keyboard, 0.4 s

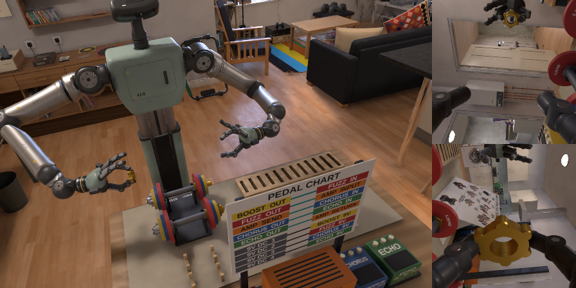R -374 693 797, 98 -4 17, -4 -100 0, 40, tips 0 -30 145, 23 78 145, 0 28 146, -23 77 145. L -23 689 931, -86 -4 -51, -3 100 -3, 63, tips 0 41 145, 23 -100 132, 0 -39 146, -23 -102 129. Base. Camera 980, -5 59 81, 100 8 0

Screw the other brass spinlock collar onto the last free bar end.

R> d3 w1 x15 L> d3 f1 w1 x1 B -1 -13 -1.3
